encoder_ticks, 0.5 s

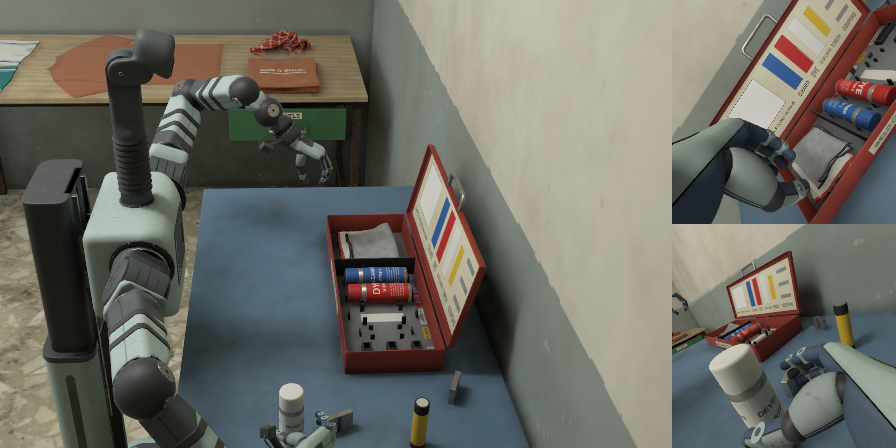R joints 146 77 -20 80 -56 -72 -3, 362 -389 98, -34 87 -35, 93 36 -1, 70, tips 12 -2 105, 18 80 105, 3 80 105, -11 81 102. L joints 161 74 55 129 74 -6 -44, 426 297 225, 9 -2 -100, -98 17 -9, 23, tips 13 -21 104, 18 -57 105, 3 -57 105, -11 -57 103. Torso joints 660. Base. Camera 316 -1406 1132, 8 85 -52, 100 -8 3
3714,2927,1822,2960,1409,1226,2009,70,12,-2,105,18,80,105,3,80,105,-11,81,102,3878,2888,2674,3514,2893,1983,1544,23,13,-21,104,18,-57,105,3,-57,105,-11,-57,103,660,0,0,2048

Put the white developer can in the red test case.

3677,2869,1754,3046,1375,1322,1941,70,13,-2,104,18,80,105,3,81,105,-11,81,102,3878,2888,2674,3514,2893,1983,1544,23,13,-22,104,18,-57,105,3,-57,105,-11,-58,103,660,0,0,2048
